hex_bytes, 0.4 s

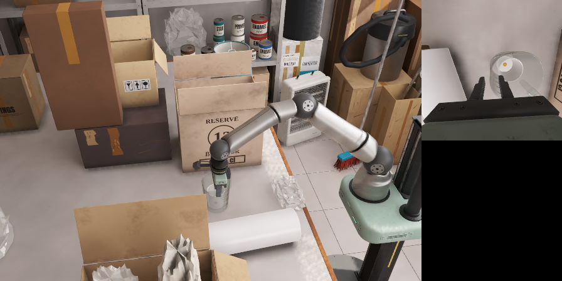R 5 1228 1222, -4 100 6, -13 -6 99, 30. Base. Camera 1372, -1 62 78, 100 2 0

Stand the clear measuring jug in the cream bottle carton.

7FB80185E800800800B91800800800
